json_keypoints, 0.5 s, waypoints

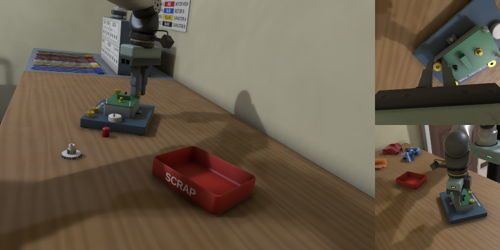R 662 378 71, 0 0 -100, -85 -53 0, 16. Camera 449 -385 256, 42 85 -32, 91 -40 14
{"arm": {"points": [661.8, 377.9, 190.9, 677.4, 387.7, 70.9, 646.5, 368.5, 70.9]}}

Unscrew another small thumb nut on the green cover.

{"arm": {"points": [662.0, 377.9, 190.0, 668.0, 403.1, 70.1, 656.2, 353.0, 70.0]}}
